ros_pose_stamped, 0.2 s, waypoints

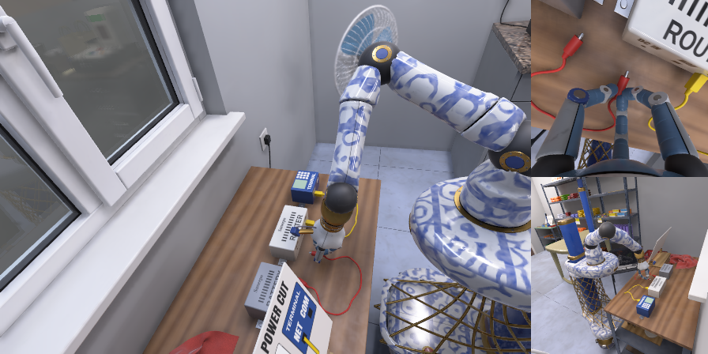R 452 129 40, 22 1 -98, -13 -99 -3, 5, tips 0 -11 145, 5 10 144, -5 8 143. Base. Camera 331 585 771, 36 -67 -65, -93 -34 -16
pose: {position: {x: 0.4517, y: 0.1286, z: 0.0399}, orientation: {x: -0.992, y: 0.064, z: -0.109, w: 0.010}}
gripper: {position: 0.0053}
thumb: {thumb_x: 0.0000, thumb_y: -0.0113, thumb_z: 0.1452}
index: {index_x: 0.0046, index_y: 0.0100, index_z: 0.1439}
middle: {middle_x: -0.0054, middle_y: 0.0081, middle_z: 0.1430}
base: {forward: 0.0000, left: 0.0000, turn_left: 0.000}

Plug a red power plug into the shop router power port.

pose: {position: {x: 0.4512, y: 0.1246, z: 0.0386}, orientation: {x: -0.992, y: 0.064, z: -0.109, w: 0.006}}
gripper: {position: 0.0165}
thumb: {thumb_x: 0.0000, thumb_y: 0.0119, thumb_z: 0.1311}
index: {index_x: -0.0165, index_y: -0.0091, index_z: 0.1238}
middle: {middle_x: 0.0156, middle_y: -0.0089, middle_z: 0.1240}
